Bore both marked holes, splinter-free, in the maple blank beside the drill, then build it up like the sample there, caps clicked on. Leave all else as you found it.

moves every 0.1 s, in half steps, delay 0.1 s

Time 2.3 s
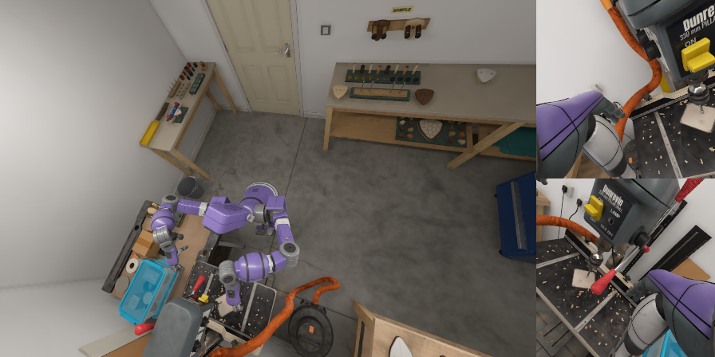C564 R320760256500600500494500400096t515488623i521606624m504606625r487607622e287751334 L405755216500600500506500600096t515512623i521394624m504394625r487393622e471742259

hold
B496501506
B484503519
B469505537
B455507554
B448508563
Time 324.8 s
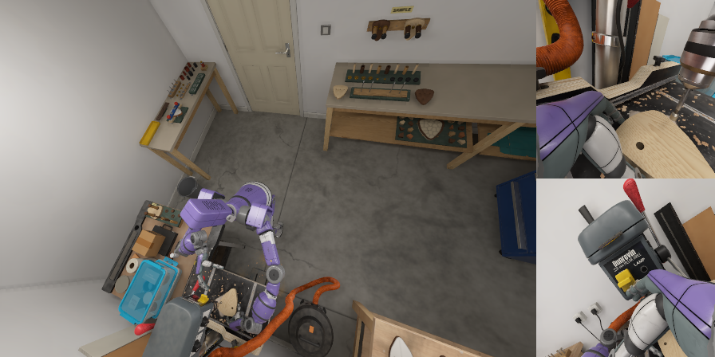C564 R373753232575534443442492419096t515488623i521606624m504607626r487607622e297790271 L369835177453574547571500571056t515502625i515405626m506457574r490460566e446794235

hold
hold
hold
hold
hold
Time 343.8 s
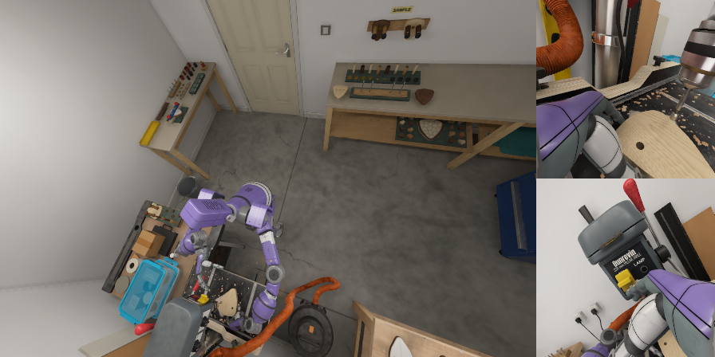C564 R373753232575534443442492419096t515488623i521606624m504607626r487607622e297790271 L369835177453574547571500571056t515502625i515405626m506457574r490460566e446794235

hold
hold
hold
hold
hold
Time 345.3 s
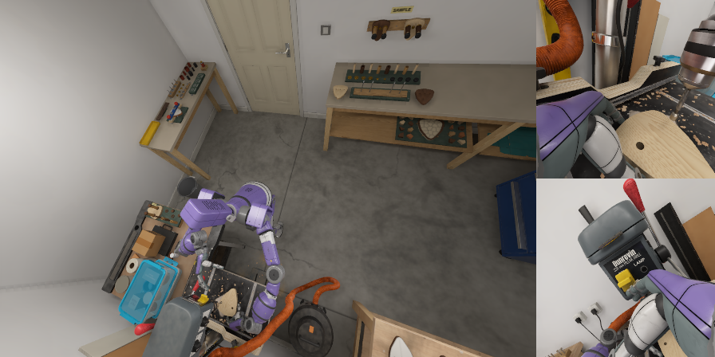C564 R373753232575534443442492419096t515488623i521606624m504607626r487607622e297790271 L369835177453574547571500571056t515502625i515405626m506457574r490460566e446794235

hold
hold
hold
hold
hold
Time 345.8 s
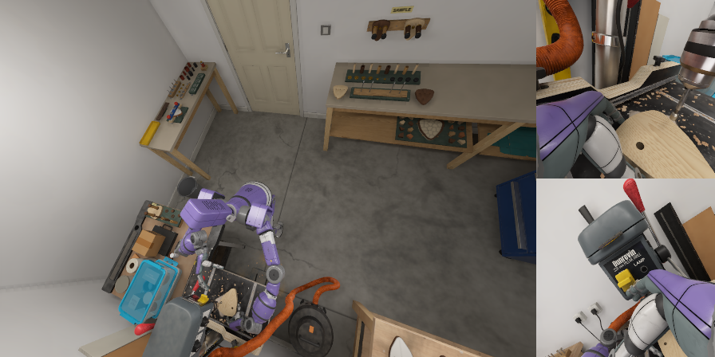C564 R373753232575534443442492419096t515488623i521606624m504607626r487607622e297790271 L369835177453574547571500571056t515502625i515405626m506457574r490460566e446794235

hold
hold
hold
hold
hold
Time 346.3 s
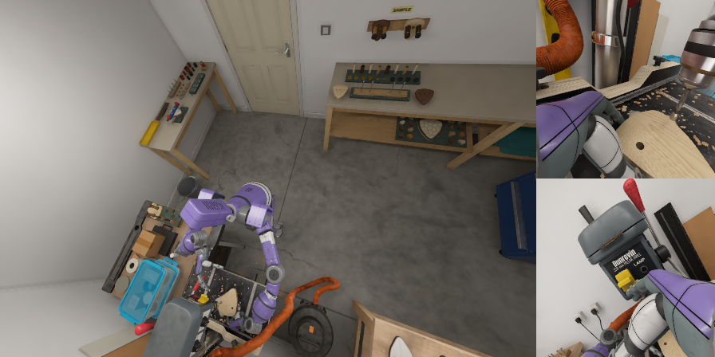C564 R373753232575534443442492419096t515488623i521606624m504607626r487607622e297790271 L369835177453574547571500571056t515502625i515405626m506457574r490460566e446794235

hold
hold
hold
hold
hold
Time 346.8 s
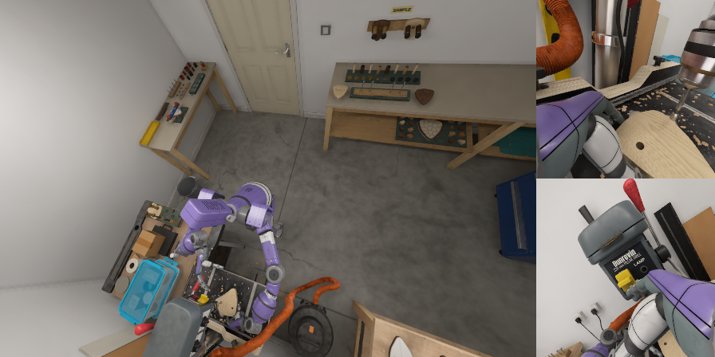C564 R373753232575534443442492419096t515488623i521606624m504607626r487607622e297790271 L369835177453574547571500571056t515502625i515405626m506457574r490460566e446794235

hold
hold
hold
hold
hold
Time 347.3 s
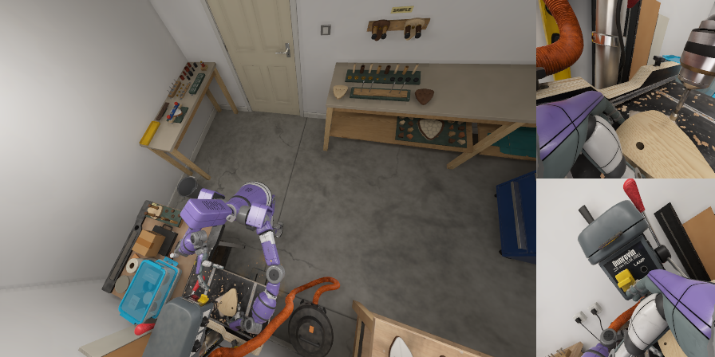C564 R373753232575534443442492419096t515488623i521606624m504607626r487607622e297790271 L369835177453574547571500571056t515502625i515405626m506457574r490460566e446794235

hold
hold
hold
hold
hold
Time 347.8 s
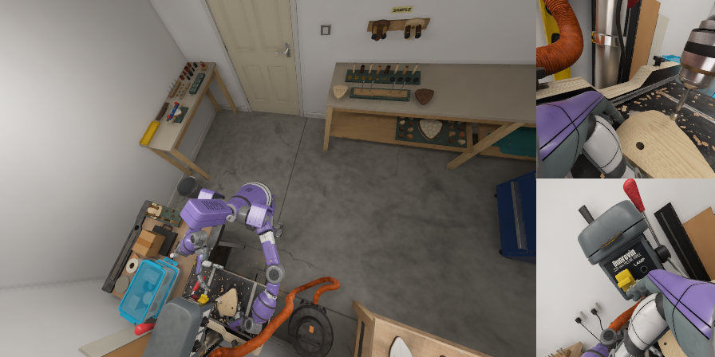C564 R373753232575534443442492419096t515488623i521606624m504607626r487607622e297790271 L369835177453574547571500571056t515502625i515405626m506457574r490460566e446794235

hold
hold
hold
hold
hold
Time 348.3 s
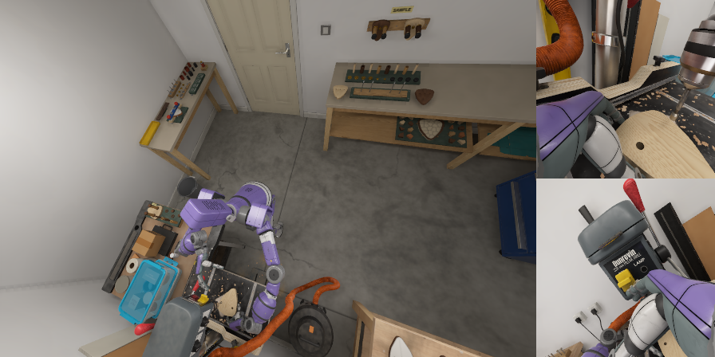C564 R373753232575534443442492419096t515488623i521606624m504607626r487607622e297790271 L369835177453574547571500571056t515502625i515405626m506457574r490460566e446794235

hold
hold
hold
hold
hold
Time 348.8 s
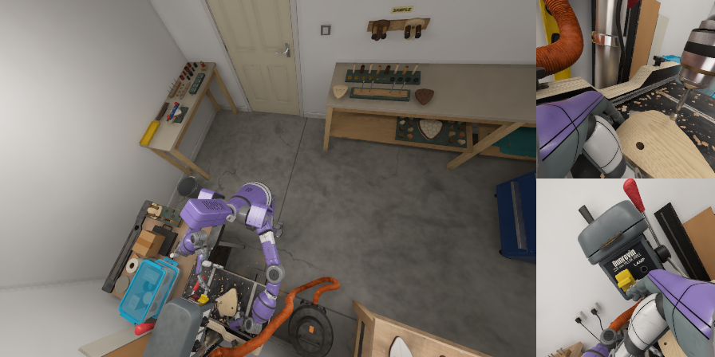C564 R373753232575534443442492419096t515488623i521606624m504607626r487607622e297790271 L369835177453574547571500571056t515502625i515405626m506457574r490460566e446794235

hold
hold
hold
hold
hold
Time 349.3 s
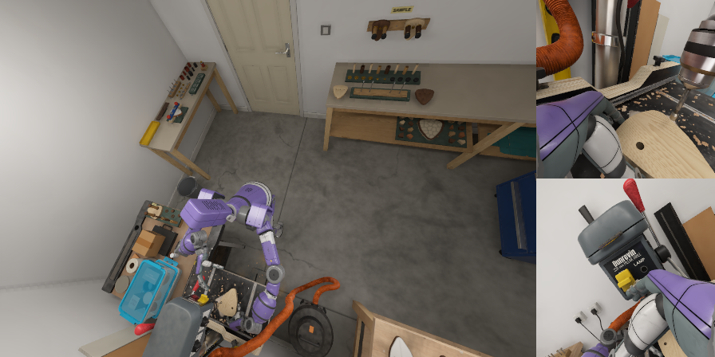C564 R373753232575534443442492419096t515488623i521606624m504607626r487607622e297790271 L369835177453574547571500571056t515502625i515405626m506457574r490460566e446794235

hold
hold
hold
hold
hold
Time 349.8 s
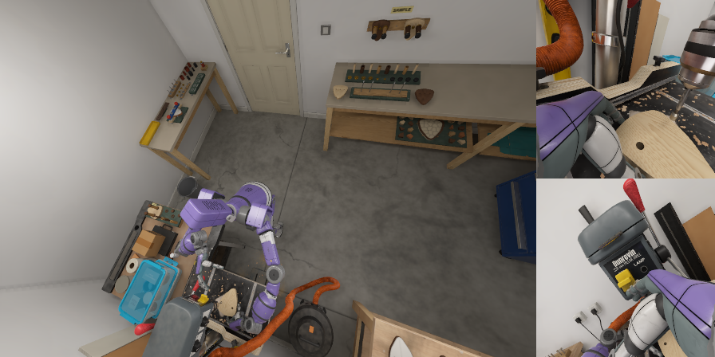C564 R373753232575534443442492419096t515488623i521606624m504607626r487607622e297790271 L369835177453574547571500571056t515502625i515405626m506457574r490460566e446794235

hold
hold
hold
hold
hold
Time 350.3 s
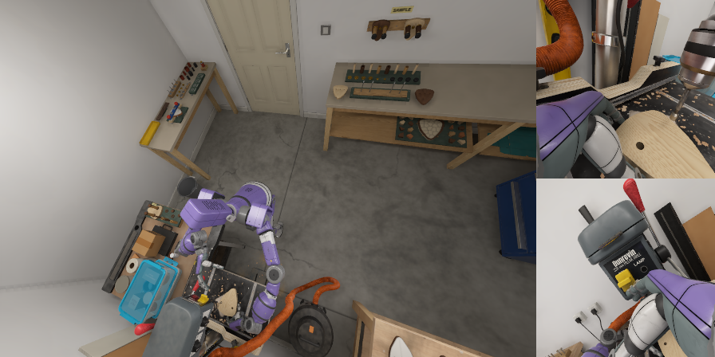C564 R373753232575534443442492419096t515488623i521606624m504607626r487607622e297790271 L369835177453574547571500571056t515502625i515405626m506457574r490460566e446794235

hold
hold
hold
hold
hold
